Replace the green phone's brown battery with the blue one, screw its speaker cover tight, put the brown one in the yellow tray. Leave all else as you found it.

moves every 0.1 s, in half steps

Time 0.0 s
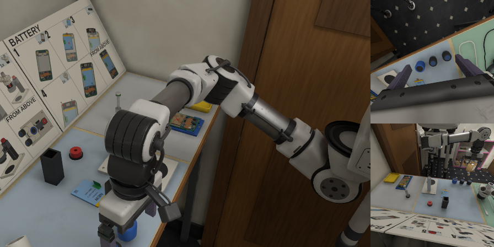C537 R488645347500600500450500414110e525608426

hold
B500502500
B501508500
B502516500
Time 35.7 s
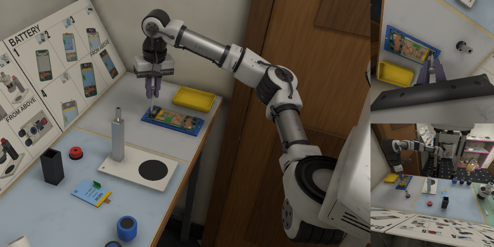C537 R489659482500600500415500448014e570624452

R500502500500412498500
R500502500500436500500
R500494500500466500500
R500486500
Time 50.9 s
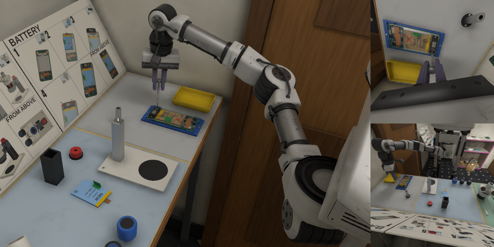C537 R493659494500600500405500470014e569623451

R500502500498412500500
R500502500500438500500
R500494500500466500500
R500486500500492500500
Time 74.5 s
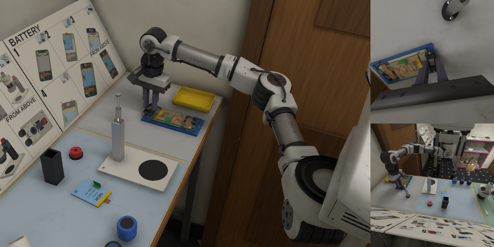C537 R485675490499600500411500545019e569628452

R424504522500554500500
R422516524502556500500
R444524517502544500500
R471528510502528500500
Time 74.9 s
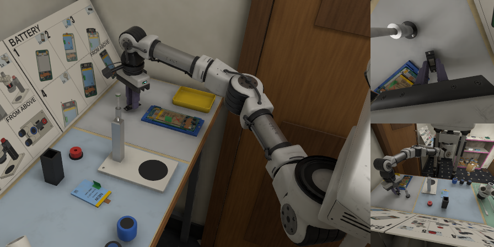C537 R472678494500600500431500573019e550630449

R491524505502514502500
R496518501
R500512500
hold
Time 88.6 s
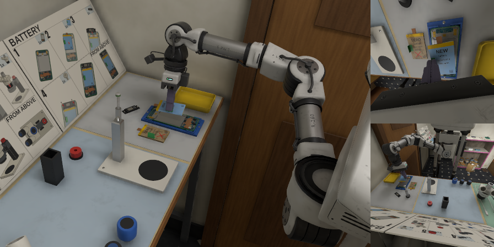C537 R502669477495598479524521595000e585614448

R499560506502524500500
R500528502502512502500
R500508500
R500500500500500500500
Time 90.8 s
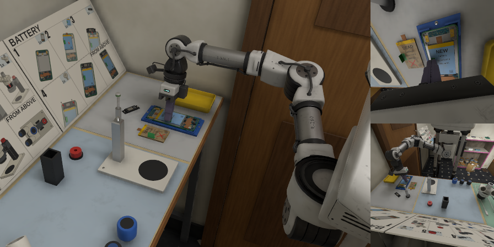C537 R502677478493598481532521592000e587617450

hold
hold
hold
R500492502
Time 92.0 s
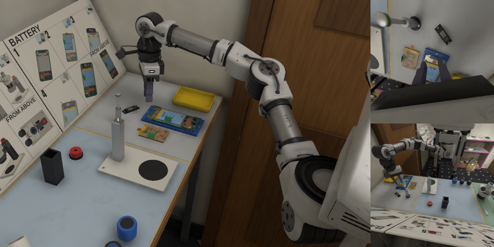C537 R483665489502600491471509595028e561617448

R415538541517424506500
R439550530513436506500
R464544519509456505500
R485530510506476503500
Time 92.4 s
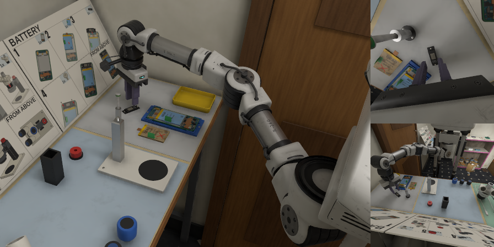C537 R471674494501600499435501576028e547624446

hold
R500504500500498502500
R500500500
hold
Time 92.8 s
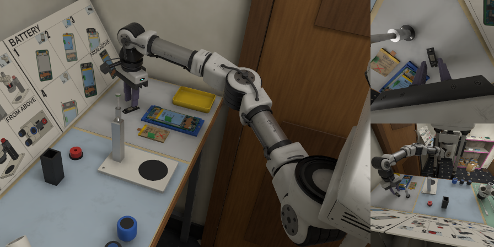C537 R471675494500600499434500575028e547625447

hold
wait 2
R498514502
R498528502
R500534500
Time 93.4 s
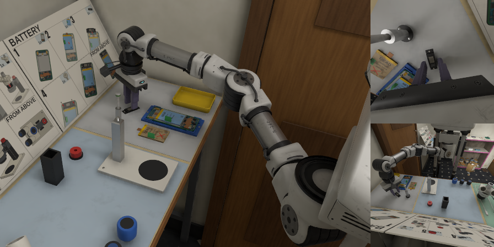C537 R471679495500600499434500575028e547626447

R502526500
R500516500
hold
hold
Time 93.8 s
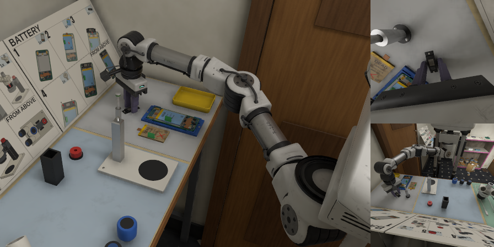C537 R471682495500600500434500575028e548628448

R500498500502500500472
hold
hold
hold
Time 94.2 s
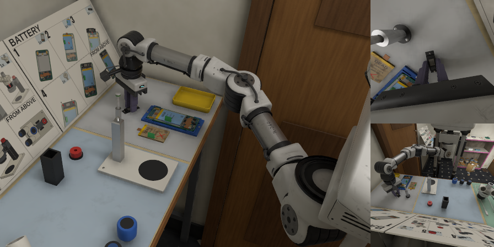C537 R471681495500600500434500575019e548627448

hold
hold
hold
hold
R502486500
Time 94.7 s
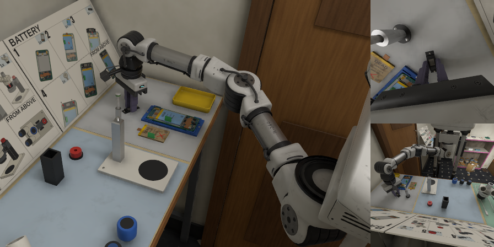C537 R471681495500600500434500575019e548627448

R504472498500496500500
R519466493500482500500
R539470489500466500500
R568480481498448500500e585472515
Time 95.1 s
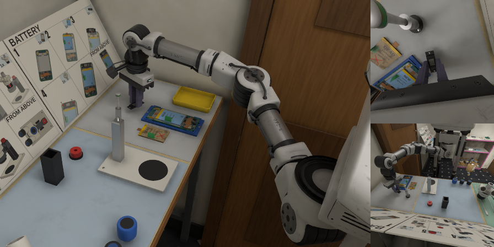C537 R477675493500600501422499563019e554624449

R585492475498438500500
R576504478500448500500
R551510485500464500500
R523510491498482498500
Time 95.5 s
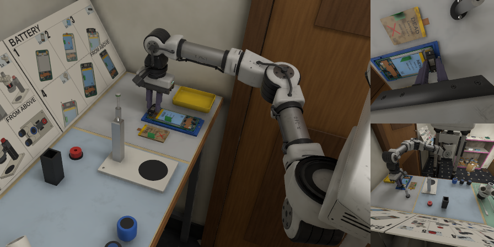C537 R490675489499600501406499533019e572620451

R508504497498494498500
hold
hold
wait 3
R500506500
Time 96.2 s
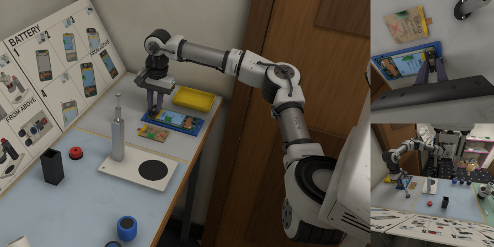C537 R491675489500600500405500532019e573621451

R500510500
R500510500
R500508500
R500508500
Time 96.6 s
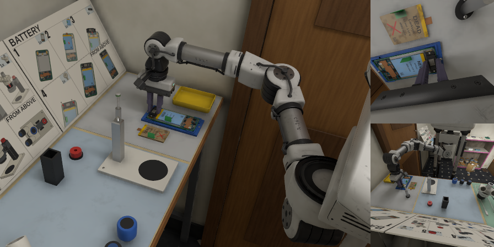C537 R491678489500600500405500532019e573622451

R500506500
hold
R500502500
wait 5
R500502500500500500510
hold
hold
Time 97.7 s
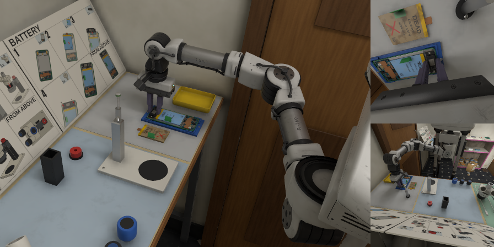C537 R491678489500600501405500532024e573622451

hold
R500492500
R500478500
R498450498500492500505
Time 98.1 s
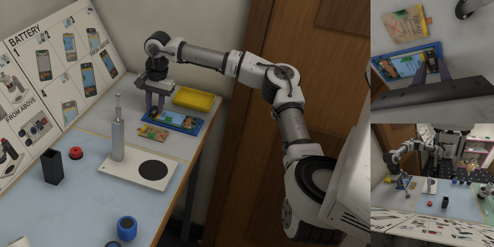C537 R491676489500600500405500532029e573621451

R494424497500482500500
R489402493500474500500
R481390490500468500500
R461396479500462500500
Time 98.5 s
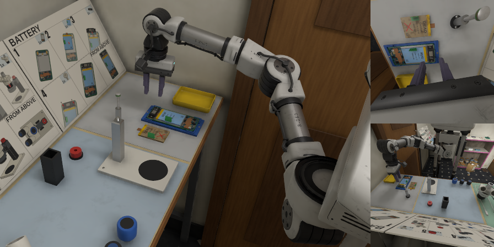C537 R488657487500600500401499515034e569613448

R435420464500460500500
R413454453500462500500
R405486448500464500500
R417510452500470498500
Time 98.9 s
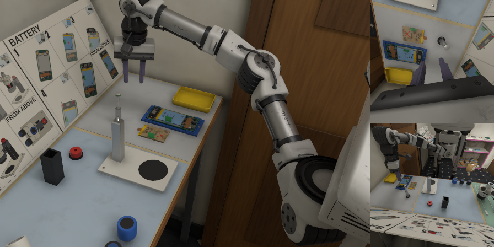C537 R472645478499600500401499487034e552610443

R441522467500480498500
R468518484500488500500
R487508494
hold
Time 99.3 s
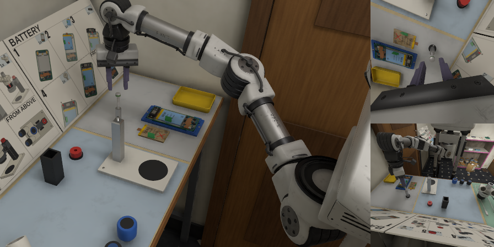C537 R464649474500600500403500477034e545612441

hold
hold
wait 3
R500516500
R500534500
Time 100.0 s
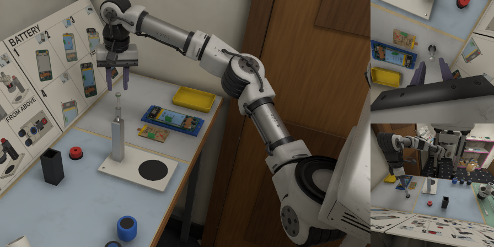C537 R464650474500600500403500477034e545613442

R500548500
R500552500
R500544500
R500530500
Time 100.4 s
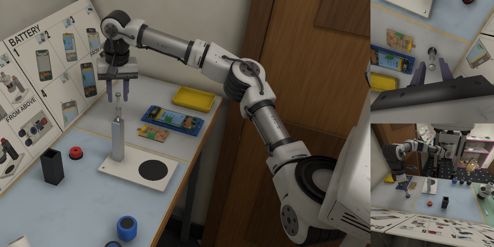C537 R464660474500600500403500477034e547617444

R500514500
hold
hold
R500500500500500500466
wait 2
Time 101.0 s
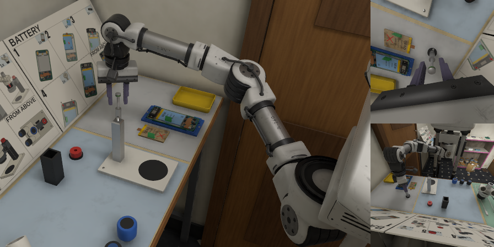C537 R464662474500600500403500477034e548618445

hold
hold
hold
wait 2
R500498500
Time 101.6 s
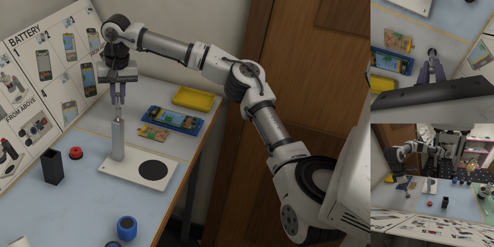C537 R464662474500600500403500477014e548618445

R500492500
R500470500
R500448502
R500424502
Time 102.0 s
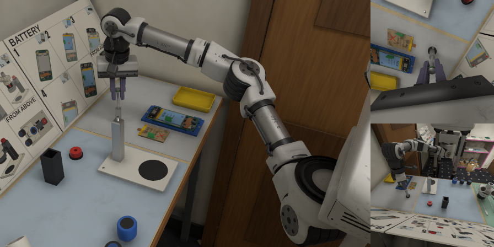C537 R464656474500600500403500477014e547616443

R504416503502498500500
R524442517502490500500
R549478536500480500500
R578502559500470500500
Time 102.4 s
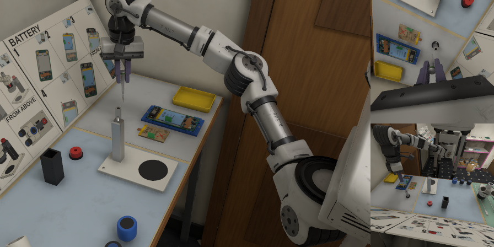C537 R469644477500600500405500470014e548611442

R594514569500460500500
R598528570500456500500
R589542563498456498500
R562548544498464498500
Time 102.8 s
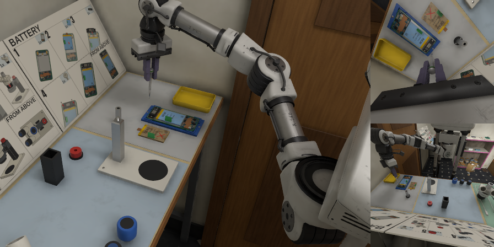C537 R488649492500600500418500442014e564614448

R533542524500476500500
R513524508502488500500
R504508503
hold
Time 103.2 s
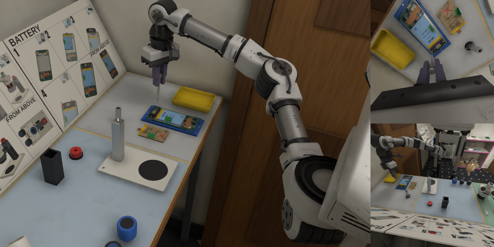C537 R493655495500600500426500433014e568617449

hold
hold
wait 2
R500508498
R501516496
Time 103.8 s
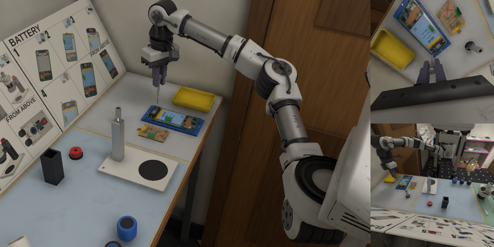C537 R493656495500600500425500433014e568617449

R501518496
R502514498
R500510498
R500510500
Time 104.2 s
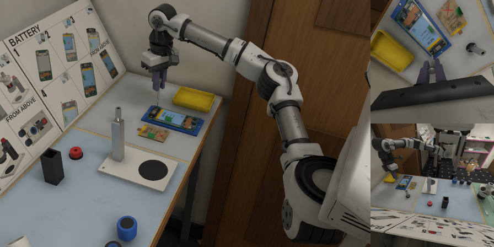C537 R493659494500600500425500433014e570619450

hold
hold
hold
R500504500498524500500e502492498
R500504500500552500500
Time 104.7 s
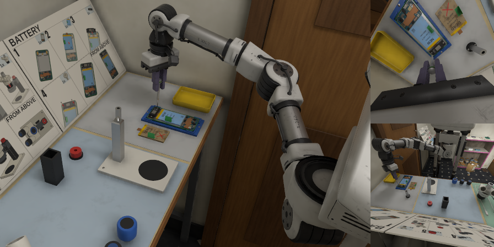C537 R493659494500600500418500443014e570617450

R500504500500582500500
R500506500500602500500
R500506502500614500500
R498506502500616500500
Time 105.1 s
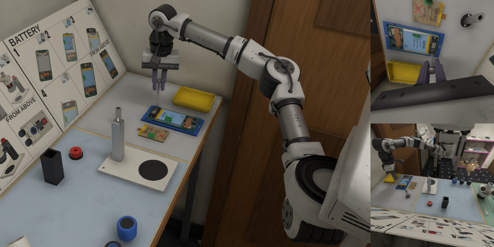C537 R493659494499600500400499502014e570616449

R498506502500618500500
R500506502500618500500
R500506502500616500500
R500506502498616500500
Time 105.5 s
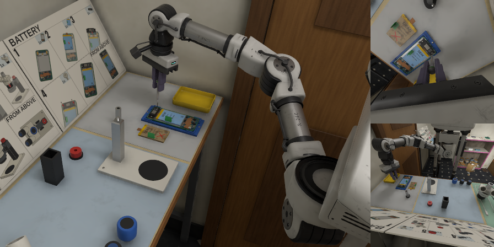C537 R493659494499600501435499576014e570613448

R500506500498618498500
R502506500500618498500
R502506500500618498500
R502506502500618500500e500496498
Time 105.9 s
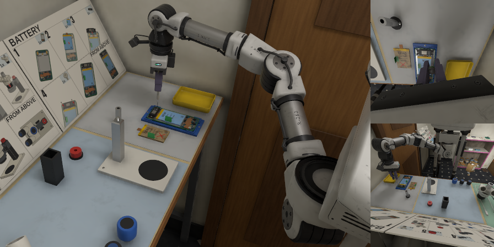C537 R493659495500600501526500597014e569610447

R500506500500616500500
R500506500500616500500
R500506500498616500500e500506502
R502506500498618500500
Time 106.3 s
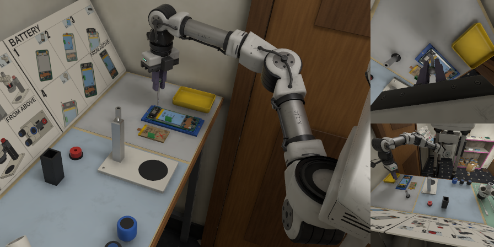C537 R493659495500600501584500554014e569610447

R502506500498618500500e498500502
R500506498500618498500e500504502
R500506498500616498500e499508504
R500506500498616500500
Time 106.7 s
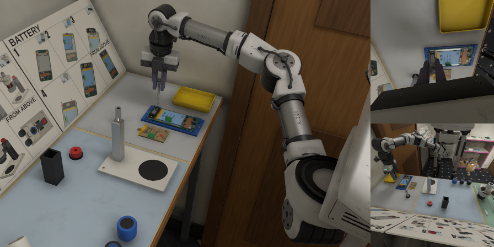C537 R493659495500600501596500473014e569610447

R500506500498618500500e500502500
R500506500500618500500e500506502
R500506500500616498500
R500506500500612500500
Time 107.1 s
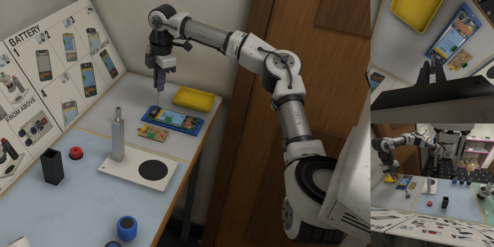C537 R493659495500600500543500410014e569610447

R500506500500590500500
R500504500500564500500
R500496500498534500500
R500490500500508498500
